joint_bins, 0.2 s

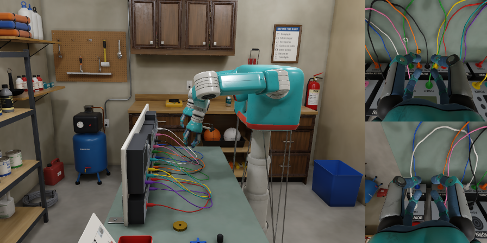R joints 60 65 -77 122 59 -71 28, 414 -263 188, 26 0 -97, 66 73 17, 31, tips 0 -22 123, 23 0 123, 0 23 123, -22 0 123. L joints 84 38 -98 116 63 -69 59, 394 105 188, 25 0 -97, -71 68 -19, 32, tips 0 22 123, 22 0 123, 0 -23 123, -22 0 123. Torso joints 648. Base. Camera 436 1412 626, 0 -97 -24, -100 0 2

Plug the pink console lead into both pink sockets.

done
